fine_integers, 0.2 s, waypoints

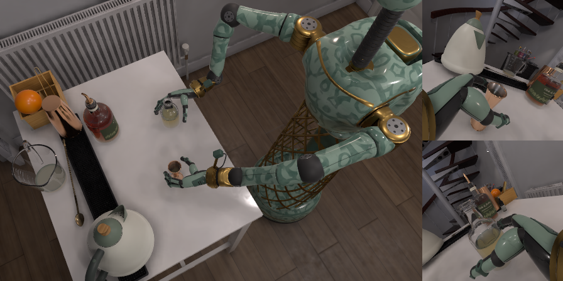R 511 -248 55, 71 65 -26, 67 -74 -1, 81, tips 12 -11 103, 18 89 104, 4 90 105. L 580 -67 79, 24 -89 -38, -96 -29 7, 54, tips 13 -6 105, 17 -73 106, 3 -72 105. Camera 679 300 1084, -22 -36 -91, -88 48 2
51096,-24763,5474,-20456,-7848,-15626,8060,1231,-1072,10282,1831,8949,10411,360,8958,10520,58011,-6681,7856,17494,-12385,11122,5412,1284,-583,10461,1725,-7289,10557,343,-7222,10526

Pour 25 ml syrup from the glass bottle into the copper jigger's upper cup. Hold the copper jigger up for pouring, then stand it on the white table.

48630,-27110,5681,-20451,-7851,-15631,8060,1235,-1088,10277,1827,8944,10415,366,8980,10517,57097,-3641,8153,17480,-12398,11124,5426,1214,-631,10461,1723,-7283,10560,347,-7243,10528
